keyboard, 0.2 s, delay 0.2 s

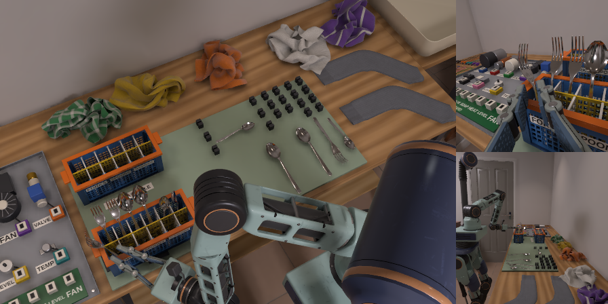R -235 1155 388, -87 14 47, 45 -14 88, 16. Base. Camera 2134, 2 86 51, 100 -2 0

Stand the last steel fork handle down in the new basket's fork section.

> d38 r5 w32 i1 e10 l4
